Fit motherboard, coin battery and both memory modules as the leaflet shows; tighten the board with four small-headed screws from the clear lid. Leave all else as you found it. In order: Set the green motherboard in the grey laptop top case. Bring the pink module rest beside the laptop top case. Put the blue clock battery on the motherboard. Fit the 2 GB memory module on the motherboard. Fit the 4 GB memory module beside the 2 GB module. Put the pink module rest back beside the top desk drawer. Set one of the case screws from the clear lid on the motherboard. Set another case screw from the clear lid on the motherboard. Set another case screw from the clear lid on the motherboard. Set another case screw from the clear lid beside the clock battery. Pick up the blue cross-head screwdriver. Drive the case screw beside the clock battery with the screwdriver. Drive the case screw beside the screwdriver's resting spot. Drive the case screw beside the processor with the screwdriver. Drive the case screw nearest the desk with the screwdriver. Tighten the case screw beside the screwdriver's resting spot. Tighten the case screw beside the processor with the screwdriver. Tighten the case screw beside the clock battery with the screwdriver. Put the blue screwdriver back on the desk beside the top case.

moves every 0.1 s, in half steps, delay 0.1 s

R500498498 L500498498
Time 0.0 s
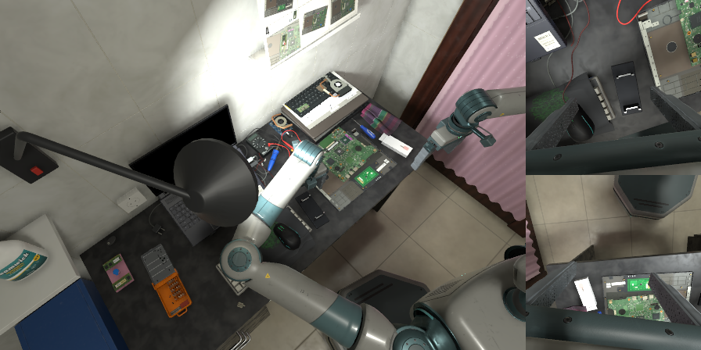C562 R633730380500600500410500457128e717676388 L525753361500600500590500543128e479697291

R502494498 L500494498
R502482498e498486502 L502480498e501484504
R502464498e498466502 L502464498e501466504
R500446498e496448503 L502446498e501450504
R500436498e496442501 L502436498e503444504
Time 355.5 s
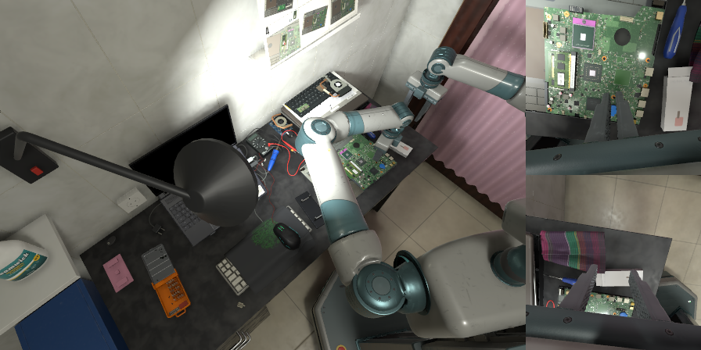C562 R639750444500600500563500423056e706686392 L606775410500600500558500581010e531686374

L499522496
L498516498500496500500
hold
hold
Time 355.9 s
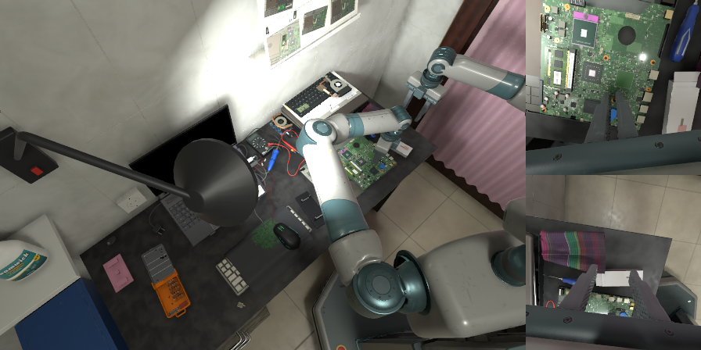C562 R639750444500600500563500423056e706686392 L606779409500600500555500584010e532688374

L500498498
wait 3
L500500498
L499504496502500500500
L499506496
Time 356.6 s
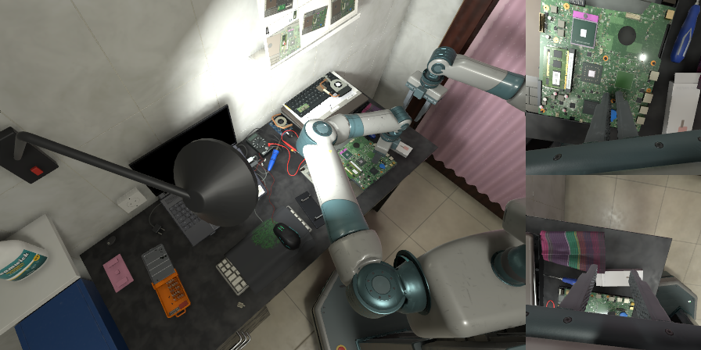C562 R639750444500600500563500423056e706686392 L606779410500600500554500584010e532688374

L497506496
L498504498
hold
hold
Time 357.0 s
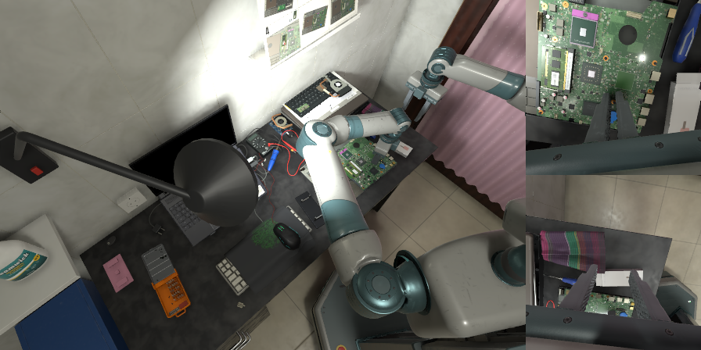C562 R639750444500600500563500423056e706686392 L606781409500600500554500584010e532689374

hold
L499498496
hold
L497498496
L497498496
hold
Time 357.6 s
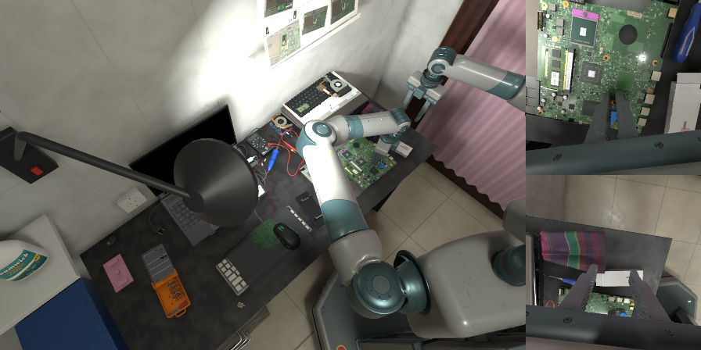C562 R639750444500600500563500423056e706686392 L606781409500600500554500584010e532689374

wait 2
L500498498500500500497
hold
L500498498500500500497
hold
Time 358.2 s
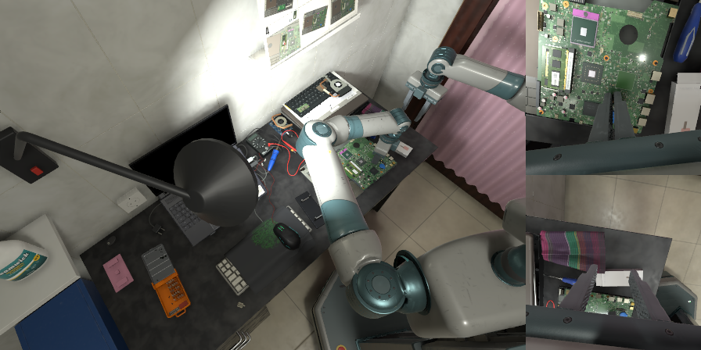C562 R639750444500600500563500423056e706686392 L606781409500600500554500584004e532689374

hold
L498498498500500500509
hold
hold
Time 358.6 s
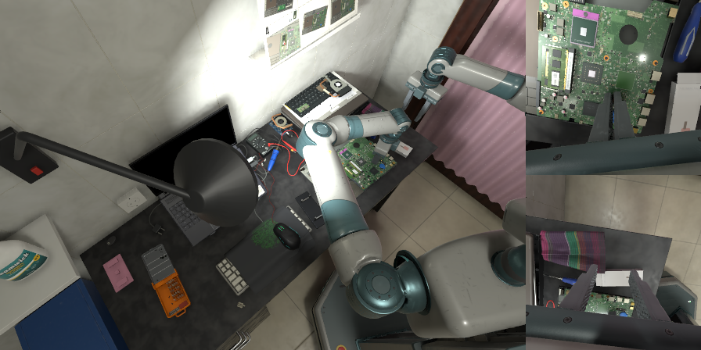C562 R639750444500600500563500423056e706686392 L606781409500600500554500584004e532689374

hold
hold
L499498496500500500504
L499500496
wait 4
L498500498502488498490
L497502496502478500500
L497502496500468500500
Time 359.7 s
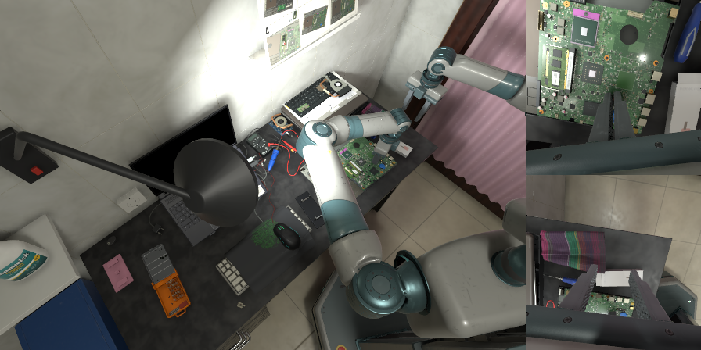C562 R639750444500600500563500423056e706686392 L606781409500600500553500585004e532689374

L497504496500468500500
L497504496500478500500
L498504498500492500500
L500504498500512500500
